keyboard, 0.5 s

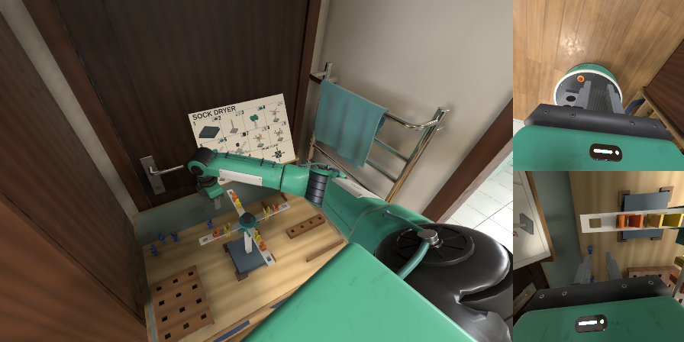R -154 649 552, 6 100 6, 56 2 -83, 28. L -289 953 -367, 0 100 0, -63 0 77, 30. Base. Head -38 42. Camera 1657, 0 66 75, 100 0 0

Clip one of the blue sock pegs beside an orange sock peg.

R> a47 f94 w9 i4 q3 l7
